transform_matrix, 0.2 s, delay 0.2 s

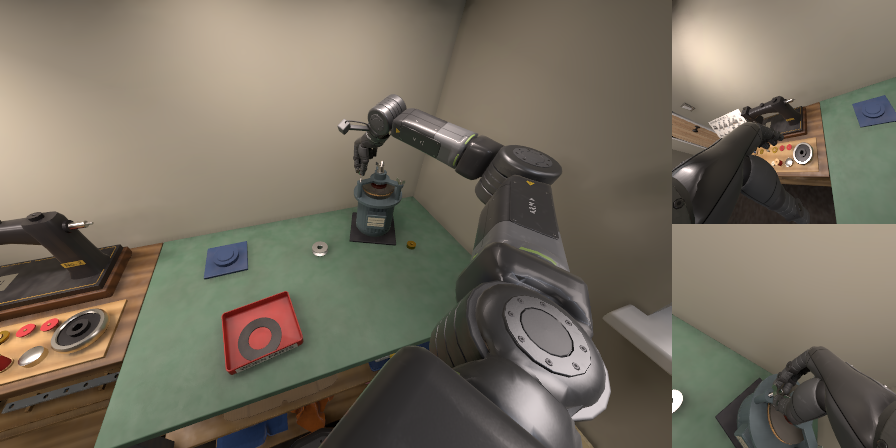R 496 -601 288, 0 0 -100, 86 -51 -1, 6, tips 14 34 124, 24 55 126, 6 55 125, -10 43 55, -22 42 51. L 530 146 418, 0 0 -100, -100 0 0, 96, tips 15 12 123, 21 -106 124, 4 -106 125, -13 -107 122, -28 -104 102. Base. Head -44 40. Camera 57 -61 651, 54 -53 -65, -69 -72 1
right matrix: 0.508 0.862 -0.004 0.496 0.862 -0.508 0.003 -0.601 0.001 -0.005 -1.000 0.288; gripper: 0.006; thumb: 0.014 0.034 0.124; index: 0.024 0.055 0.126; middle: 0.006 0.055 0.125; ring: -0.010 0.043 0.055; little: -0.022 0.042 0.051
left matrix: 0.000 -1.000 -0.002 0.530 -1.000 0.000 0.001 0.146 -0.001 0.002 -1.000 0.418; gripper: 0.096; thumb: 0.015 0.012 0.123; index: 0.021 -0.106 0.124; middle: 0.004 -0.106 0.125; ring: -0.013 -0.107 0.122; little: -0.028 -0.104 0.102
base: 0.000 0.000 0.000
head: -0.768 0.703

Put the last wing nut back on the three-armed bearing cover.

right matrix: 0.485 0.874 0.002 0.498 0.874 -0.485 -0.002 -0.608 -0.001 0.003 -1.000 0.279; gripper: 0.000; thumb: 0.016 0.048 0.119; index: 0.022 0.046 0.122; middle: 0.006 0.051 0.123; ring: -0.010 0.043 0.056; little: -0.021 0.042 0.051
left matrix: 0.000 -1.000 -0.002 0.530 -1.000 0.000 0.002 0.146 -0.002 0.002 -1.000 0.418
